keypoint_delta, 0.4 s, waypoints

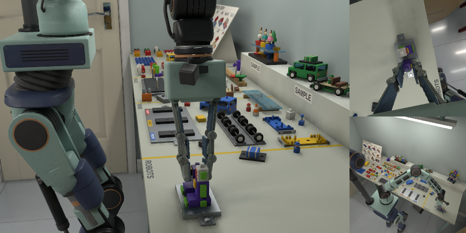R 33 293 602, 2 99 -15, -99 0 -13, 22. Base. Camera 349, 0 32 95, 100 1 0

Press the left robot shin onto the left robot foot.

R500510501490501498510501501 B500500500
